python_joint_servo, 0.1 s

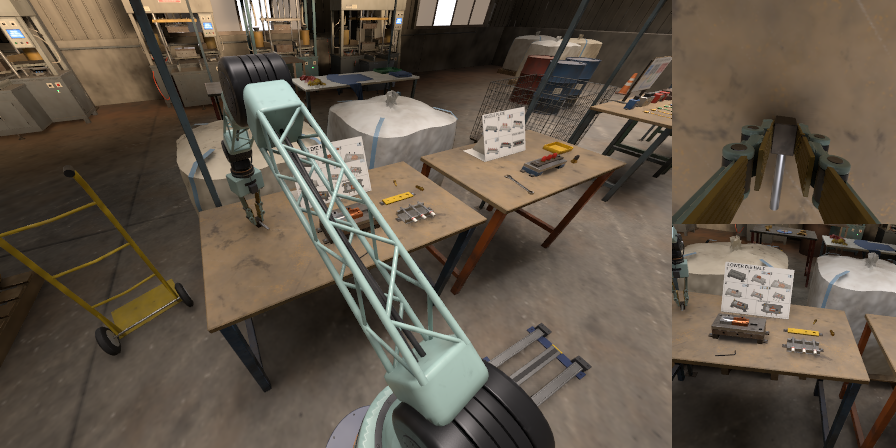R joints -9 60 70 0 50 -13, 991 144 46, 0 0 -100, 37 -93 0, 26. Torso joints 189. Base. Camera 56 174 775, 67 -32 -67, -43 -90 0
arm.servo_j([-0.149, 1.045, 1.229, -0.003, 0.869, -0.231])
arm.gripper.move(0.026)
torso.move(0.189)
base.move(0.000, 0.000, 0.000)

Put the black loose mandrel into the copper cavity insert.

arm.servo_j([-0.149, 1.046, 1.228, -0.002, 0.870, -0.231])
arm.gripper.move(0.008)
